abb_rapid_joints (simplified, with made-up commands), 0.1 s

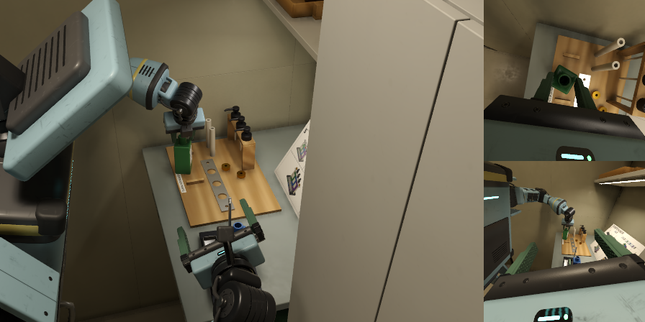R joints 49 36 -17 121 -62 66 -56, 370 -91 409, -8 99 -7, 94 10 34, 110. L joints 101 83 -105 108 -118 90 125, 362 568 138, -5 45 -89, 99 10 0, 41. Torso joints 496. Base. Camera 282 -795 1081, 15 78 -60, 98 -17 2
T_ROB_R: MoveAbsJ [49.3,35.9,-16.6,121.0,-61.9,65.9,-55.6], v10, fine, tool0;
T_ROB_R: g_MoveTo 110.0;
T_ROB_L: MoveAbsJ [101.2,82.6,-105.1,108.1,-118.0,89.6,125.3], v10, fine, tool0;
T_ROB_L: g_MoveTo 40.7;
Set_torso [496.5];
Set_base [0.0,0.0,0.0];

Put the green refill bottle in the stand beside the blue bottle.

T_ROB_L: MoveAbsJ [100.5,82.5,-105.3,107.7,-118.4,88.7,125.4], v50, fine, tool0;
Set_base [-0.1,0.2,0.0];
